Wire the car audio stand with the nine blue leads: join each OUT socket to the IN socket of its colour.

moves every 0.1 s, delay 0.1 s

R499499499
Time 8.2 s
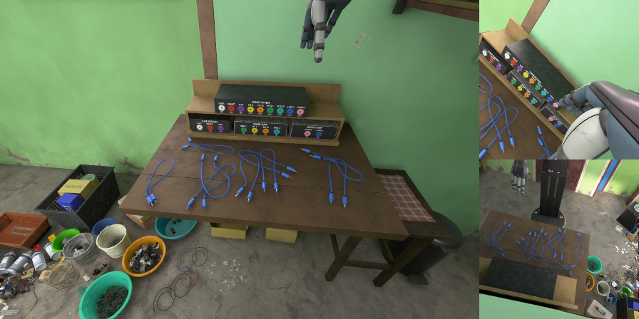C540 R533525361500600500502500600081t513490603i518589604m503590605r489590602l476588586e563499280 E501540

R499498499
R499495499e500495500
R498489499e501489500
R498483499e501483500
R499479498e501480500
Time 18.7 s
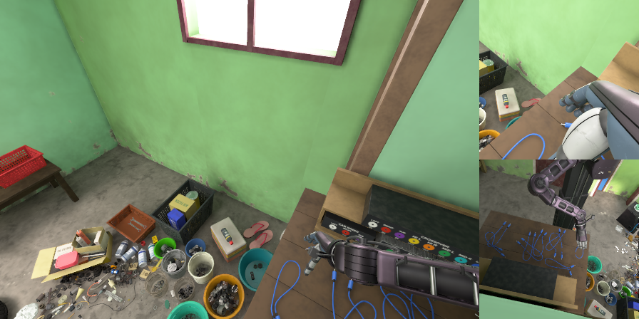C540 R545645319465594501528509596081t513490603i518589604m503590605r489590602l476588586e606574263 E501540

hold
hold
hold
hold
hold
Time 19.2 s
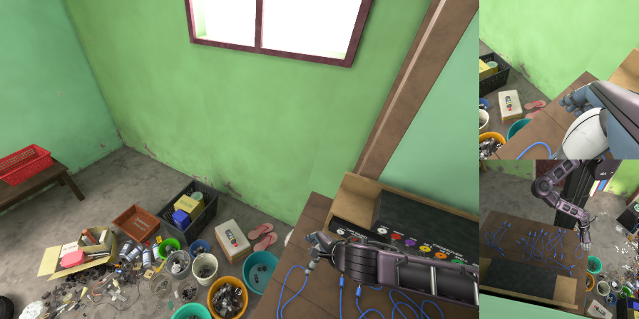C540 R545644320465594502528509596081t513490603i518589604m503590605r489590602l476588586e605575264 E501540

hold
hold
hold
hold
hold
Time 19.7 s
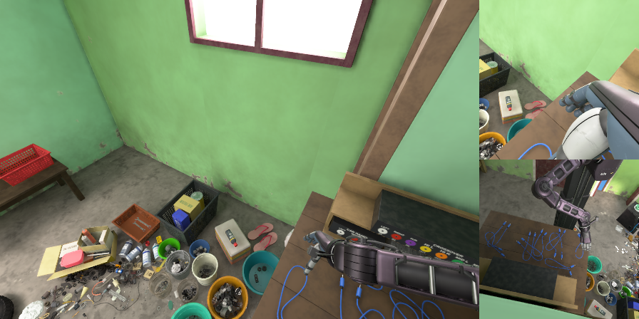C540 R545644320465594502528509596081t513490603i518589604m503590605r489590602l476588586e606574263 E501540

hold
Ri499500500m500494500r500499500
Ri498500500m500472495r500483501l501493503
Ri496500500m501453477r501456489l503469505
Ri496500500m502457464r502447464l506449488
Rm502477467r502465456l505455464
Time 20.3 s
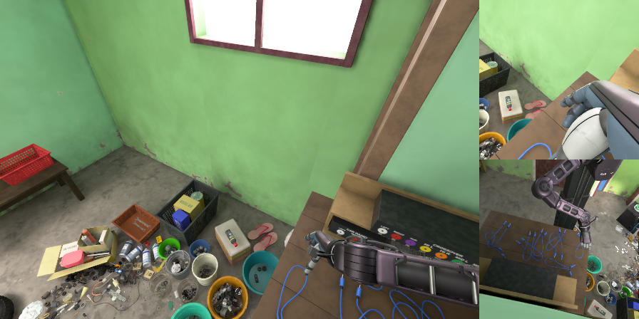C540 R545644320465594502528509596064t513490603i514589604m504544584r490546590l477555590e606574263 E501540

Rr501487469l505478461
Rm500498493
Rm500499495r500500498
Rr500500498l500500498 E498501
Rl500500499 E482506
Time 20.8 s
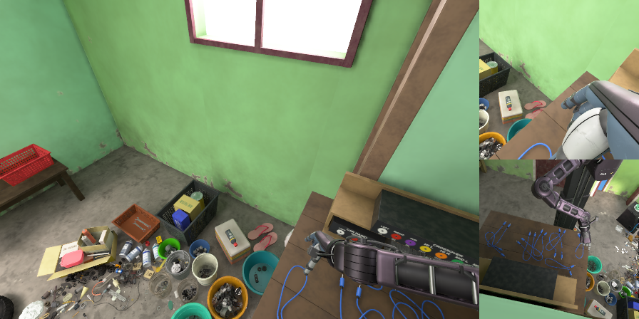C540 R545644320465594502528509596060t513489603i513588604m505537563r491533559l482533551e606574263 E501540

Rr500500498 E452516
Rr500500498 E417527
E389537
E377541
Rr500501499 E385538
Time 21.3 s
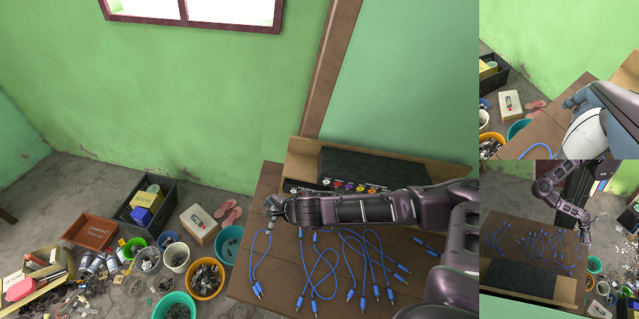C548 R504642333467594487487509599060t513489603i513588604m505536562r491533556l482533550e583572305 E477548

E410529
hold
hold
hold
hold
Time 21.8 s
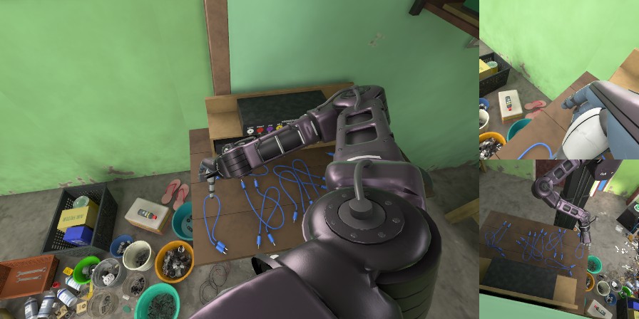C554 R472640331473594478457509590060t513489603i513588604m505536562r492534556l482533550e556570329 E459554

hold
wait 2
R516506499500495500500t500507501i500494500
R533512499499490500500t500511498i500488494
R541514499499488500500t500512494i500487491
R539513499499489500500t500512488i500488487
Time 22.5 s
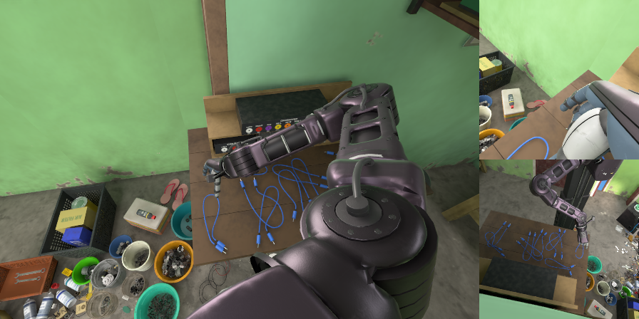C554 R481643331475593475450510586046t513498603i513577602m505536562r492534556l482533550e564567325 E459554

R538514499499489500500t500511489i500490492
R539515499499488500500t501512493i501490496
R540514500499488500500t501511497i501491499
R540514500499488500500i501495500
R534513499499490500500t501509499i501495500
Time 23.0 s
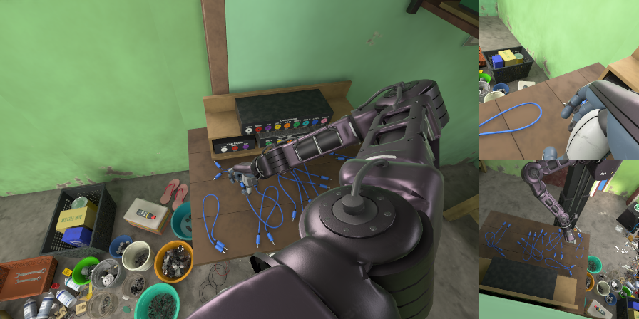C554 R501650331480593469433510573020t514516591i514561592m505536562r492534556l482533550e574561319 E459554

R528511499499491500500t500503500i500499500
R524510499499492500500t500502498i501493497m500500499r500500499l500500499
R523509500500493500500t500500499i500497500m501500500r500500499
R524509500500493499500t500502500r500499500
R526510499499492499500t500504499i500496499r501500500
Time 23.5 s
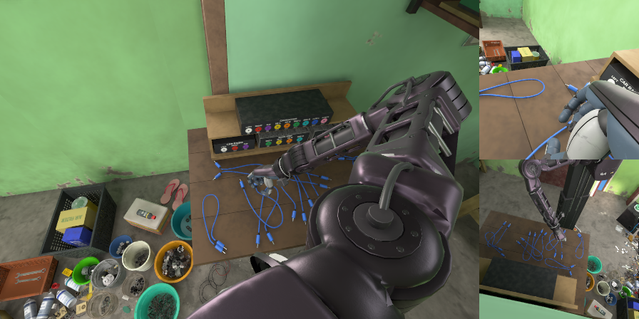C554 R515655331484592465423510563012t514521590i515555591m505536562r492534555l482533550e575557320 E459554

R530512498499490499500t500501500i500499500r500500501l500500501
R537514498499489499500t501507498i502492497m499500499r500501499l500500499e504505495
R540515499499488499500t500499501i499502501m499500500r499500500l500500501e504509494
R541515499499488499500i499503501
R540516499499488500500r500500501
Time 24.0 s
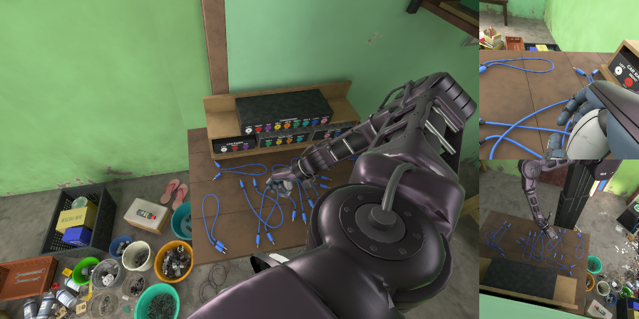C554 R533662330492592461413512547006t515526590i515552591m505536562r491534555l482533550e576560318 E459554

R537516500500488501500e494515502
R535517500500489502500e493518501
R533518498501490503500e492524501
R529521499501491505500
R526524499502492508500
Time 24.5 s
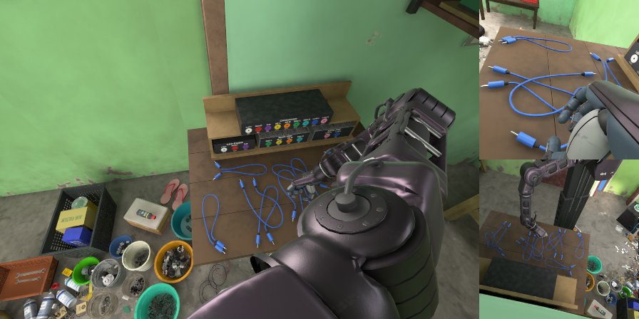C554 R552671330496592461405508530010t514523590i514555591m505536562r492534556l482533551e572570319 E459554

R517520499502495508500
R507509499
hold
hold
hold
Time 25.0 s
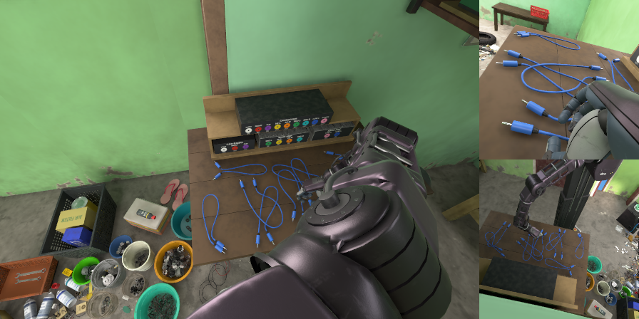C554 R558677330490592462403500524010t514523590i514555591m505536562r492534556l482533551e568580317 E459554

R498502490
R496504480
R494507475501501499500
R494509478
R496513486500501500500
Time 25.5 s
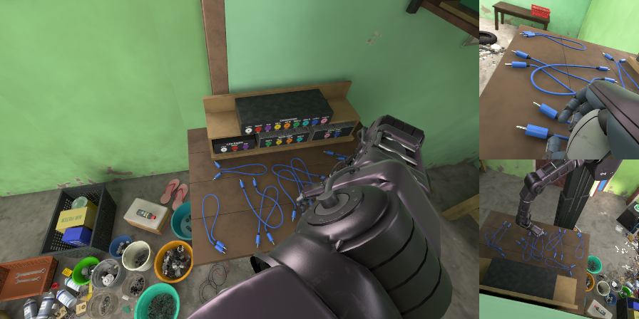C554 R557679323491592463403500525010t514523590i514555592m505536562r492534556l482533551e571579316 E459554

R498515494
R499514498
R499511499
R499506499
hold
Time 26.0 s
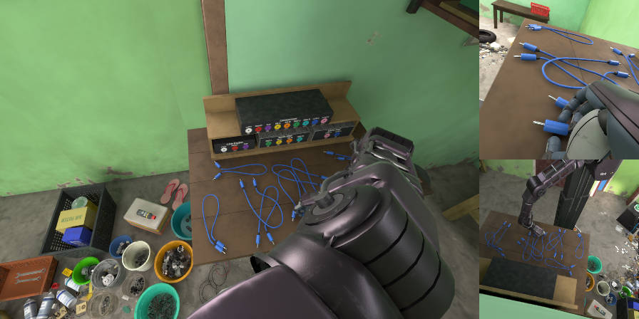C554 R556686320490592462403500525010t514523590i515555591m505536562r492534556l482533551e568586314 E459554

hold
hold
hold
Ri500501501e502502497
Re506502494
Rt500500501e508503492
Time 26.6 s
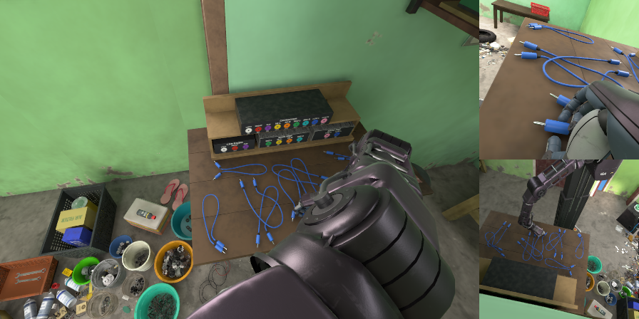C554 R556686320490592462403500525010t514523590i515555591m505536562r492534556l482533551e569586313 E459554

Ri499502501e507503491
Re507504491
Re507504490
R498501500e507505490
Re506505490
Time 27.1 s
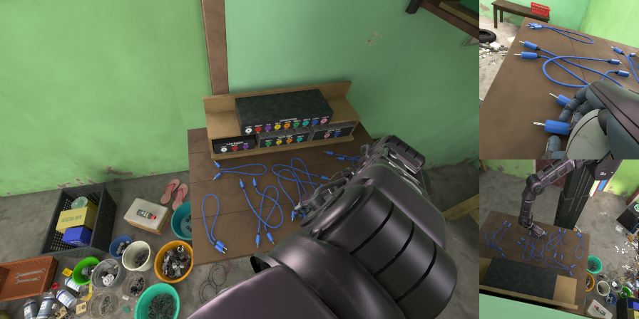C554 R556686320490592462403500525010t514524590i514555591m505536562r492534556l482533551e572586310 E459554

Re505505491
Re505505490
Re505506489
Rt500505500i501496500
Re502505493
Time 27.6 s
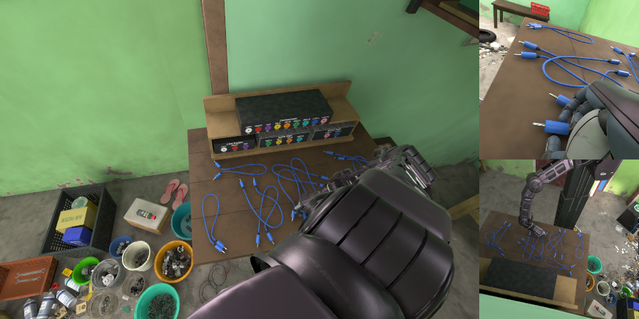C554 R556686321490592462403500525010t515524590i514555591m505536562r492534556l482533551e576588305 E459554

Ri501495500
Ri500495500
Rt499498500i499500500
Rt500503498i501495498m500500499r500500499l501500499
Rt501508496i502491495m500500497r500500497l501500498
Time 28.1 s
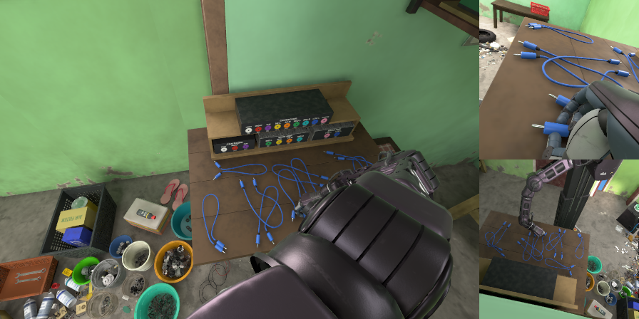C554 R556686321490592462403500525004t515527590i515551591m505536562r492534556l482533551e577588304 E459554

Rt501513494i502487493
Rt501511495i502489494m500500497l501500498
Rt501511495i500490495m500500497r500500498l501500498
Rt501512494r500500498
Ri495492496m500500497r500500498l500500498
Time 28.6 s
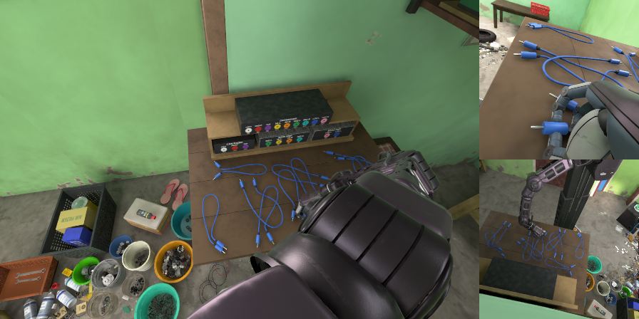C554 R556686320490592462403500525001t515528590i523546590m505536557r492534552l483533547e577588304 E459554

Rr500500498l500500498
R499500500i496491495m500500498r500500498l500500498
Ri499489494m500500498r500500498l500500498
hold
R499498500
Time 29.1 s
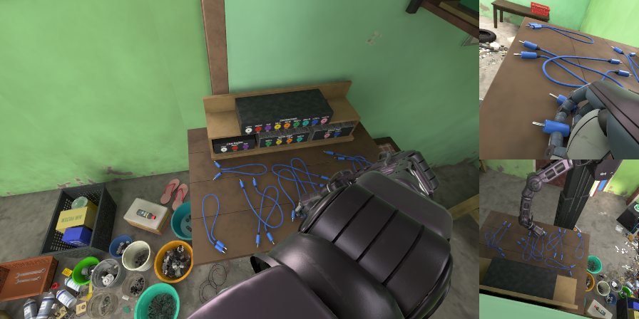C554 R556686320490592462403500525001t515529589i516548591m505536554r492534549l482533545e577588304 E459554

R498490501500502499500t500508496i502491494m500501499r500501498l500501499
R497482504500507499500t499504499i501494497
R495476509499514498500t499503499i501495497
R493476514498521497500r499501499l500501499
R491479518498527495500t500505498
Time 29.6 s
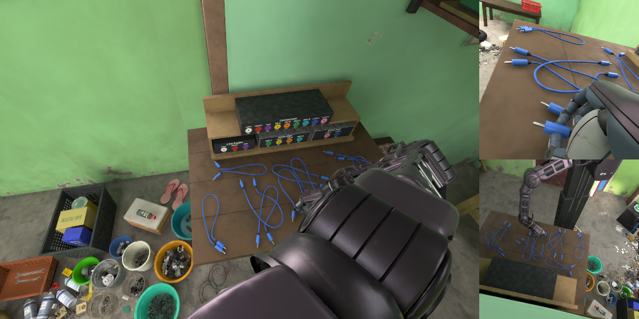C554 R555679323488592463407503538003t514527590i516548590m505537553r492534548l482534543e581577306 E459554

R490483520497531495500r500501500
R490487521496533495500t500507497i501494497r500501500
R490490521496533496500t500508496i501492496
R491492521496533496500t501510496i502491495
R491493521496533497500t501511495i502490494
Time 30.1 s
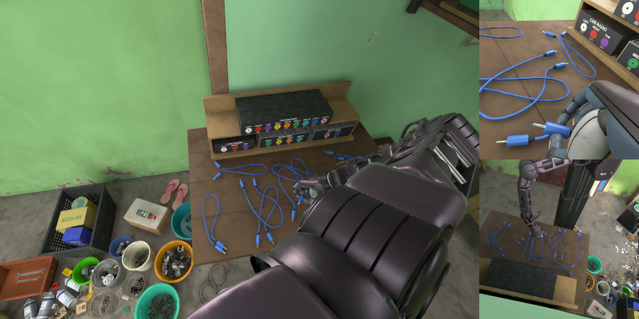C554 R550672334476591467441513580002t513527590i516547590m505537553r492536547l482535543e584568307 E459554

R490494521495533498500t501512494i502489493
R489495521494533499500
R489495520494532499500t502513494e513522471
R491495520494532499500e512534462
R492495521495533500500e505540463
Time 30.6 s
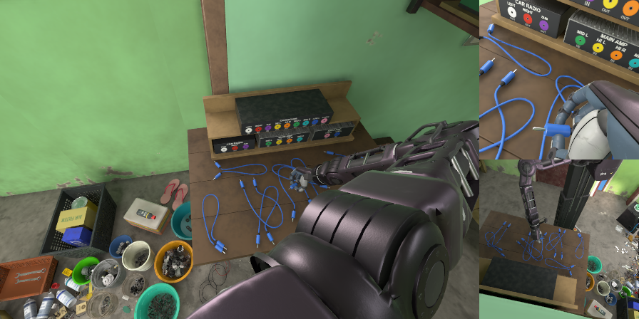C554 R545670344462589475494524597001t511528590i517547590m505537553r492536547l482535543e588574297 E459554

R491496522495534501500t505513493i501489494e496541472
R490498522495533501500e488538483
R489500521495532502500e483535490
R489501521495533502500e479534495
R490501520496532503500e477531500
